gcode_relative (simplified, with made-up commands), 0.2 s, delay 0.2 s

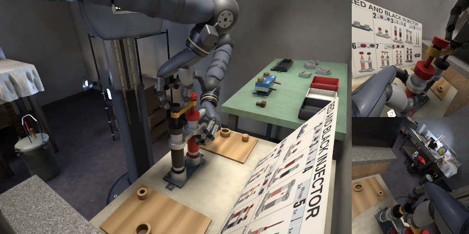R 463 -31 261, 0 0 -100, -64 -77 0, 24, tips 15 27 125, 24 66 126, 7 67 125, -9 40 66, -21 39 59. L 426 48 106, 7 -82 -57, -100 -9 0, 30, tips 15 -26 124, 24 -70 125, 5 -71 125, -10 -43 56, -22 -42 51. Base. Camera 883 -253 475, -78 41 -47, 49 87 -6

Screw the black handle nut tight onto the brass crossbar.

T1 G91 G1 X0.0 Y0.0 Z0.0 A0.0 B0.0 C0.0 S3.9
T1 M100 (thumb) 2.0 19.1 -7.8
T1 M100 (index) -1.9 -11.6 -3.4
T1 M100 (middle) -1.0 -8.3 -4.7
T1 M100 (ring) 0.1 0.3 -2.8
T1 M100 (little) 0.0 -0.1 -1.7
T2 G91 G1 X0.0 Y0.0 Z0.0 A0.0 B0.0 C0.0 S14.9
